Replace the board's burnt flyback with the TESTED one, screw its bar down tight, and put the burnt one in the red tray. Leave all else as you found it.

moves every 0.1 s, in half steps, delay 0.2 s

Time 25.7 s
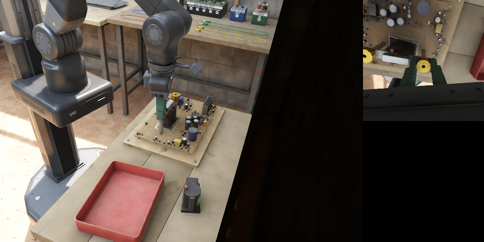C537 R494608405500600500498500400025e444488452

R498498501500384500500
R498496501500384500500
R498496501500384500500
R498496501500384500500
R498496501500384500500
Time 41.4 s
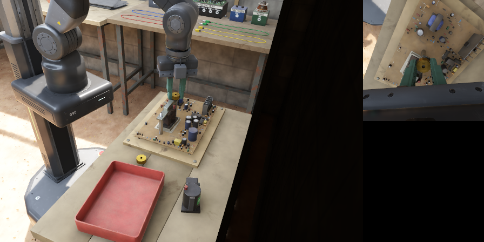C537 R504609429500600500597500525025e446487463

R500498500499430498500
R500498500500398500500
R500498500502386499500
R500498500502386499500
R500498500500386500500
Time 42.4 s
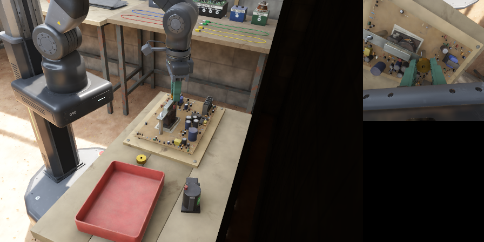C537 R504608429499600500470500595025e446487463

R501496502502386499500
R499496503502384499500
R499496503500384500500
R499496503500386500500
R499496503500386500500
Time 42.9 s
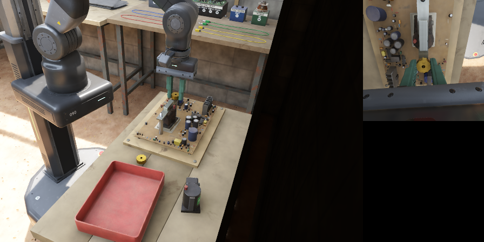C537 R504608429500600499402500519025e446486464

R499496503501386502500
R499494503501386502500
R499494503500412500500
R499494503500456500500
hold
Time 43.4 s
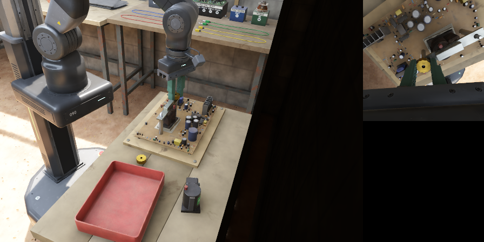C537 R504608429500600500434500425025e446486464

hold
R498498501500500500500
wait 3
R498498501500500500510
R498498501500500500505
hold
hold
R498498501500504500500
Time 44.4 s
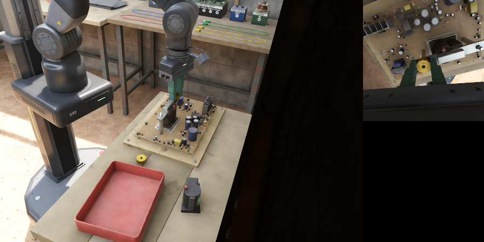C537 R504608429500600500443500418033e446486464

R498498501500540500500
R498496501500586500500
R498496501500610500500
R498498501500616500500
R498500501500616500500
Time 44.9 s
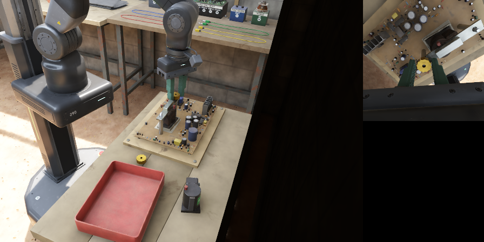C537 R504608429500600500409500458030e445486464

R497500499500616500500
R497500499500616500500
R498498501500616500500
R498498501500616500500
R498498501500614500500
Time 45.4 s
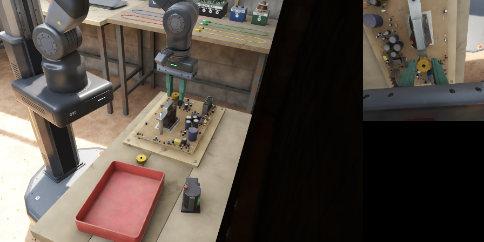C537 R504608429500600500414500552030e445486463

R498500501500614500500
R498500501500616500500
R497500499500616500500
R497498499500616500500
R498498501500616500500
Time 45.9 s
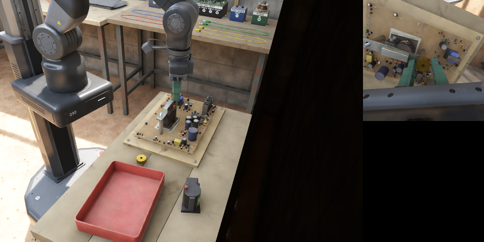C537 R504608429500600500516500599030e445486464

R498498501500616500500
R498500501500616500500
R497500499500616500500
R498500501500614500500
R498498501500614500500
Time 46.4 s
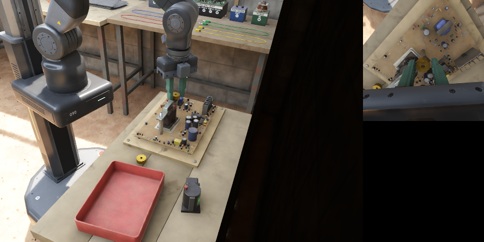C537 R504608429500600500595500531030e445486464

R498498501500616500500
R497498499500616500500
R497500499499616498500
R500500500499616498500
R498498501500616500500
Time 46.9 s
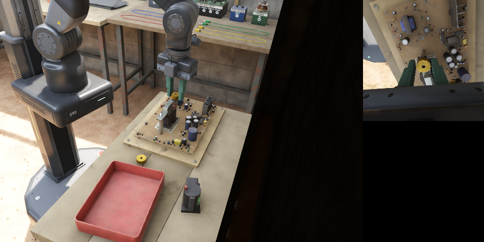C537 R504608429500600500579500439030e445486464

R498498501500612500491
R498498501500576500500
R498498501500532500500
hold
hold
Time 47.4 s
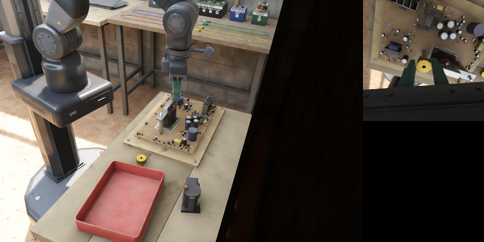C537 R504608429500600500503500400026e445486464

hold
R498500501500496500500
R498500501500460500500
R498500501500414500500
R498500501500390500500
R498498501500386500500
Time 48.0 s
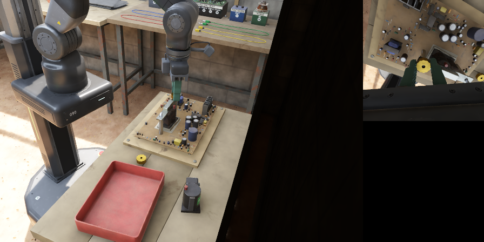C537 R504608429500600500533500406025e446486464

R498498501500384500500
R498498501500384500500
R498498501500384500500
R500498500500384500500
R500498500500384500500
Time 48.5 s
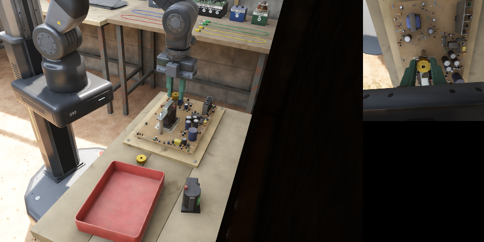C537 R504608429500600500597500474025e445486464

R500498500500384500500
R500498500500384500500
R500498500500384500500
R500498500500384500500
R500498500500384500500
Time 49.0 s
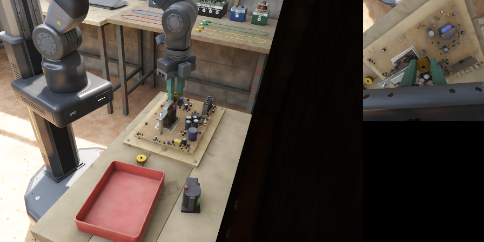C537 R503608429500600500559500580025e445486464

R501498502500384500500
R501498502500384500500
R501498502500384500500
R501498502500384500500
R501496502500384500500
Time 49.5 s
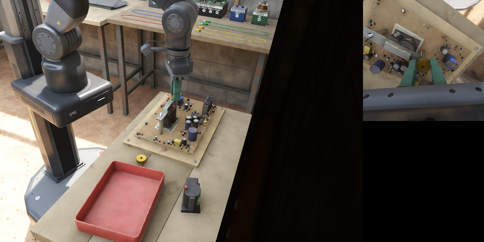C537 R503608429500600500466500594025e445486464

R501496502500384500500
R501496502500384500500
R499496503500384500500
R499496503500384500500
R499496503500384500500
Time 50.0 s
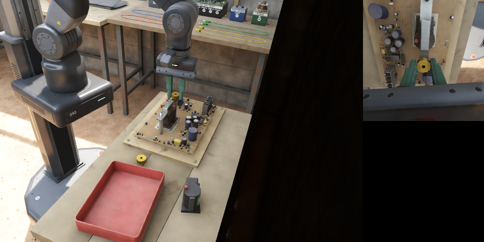C537 R504608428500600500401500514025e445486464

R499496503500384500500
R499496503500388500500
R498496504500424500500
R498496504500468500500
hold
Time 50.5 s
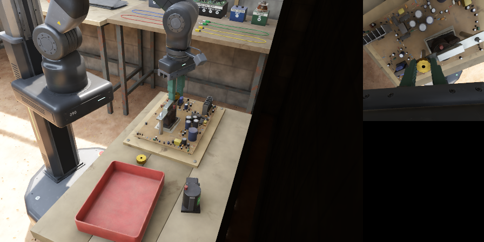C537 R504608429500600500441500419025e445486464

hold
R498498501500500500500
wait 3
R498498501500500500510
R498498501500500500505
hold
hold
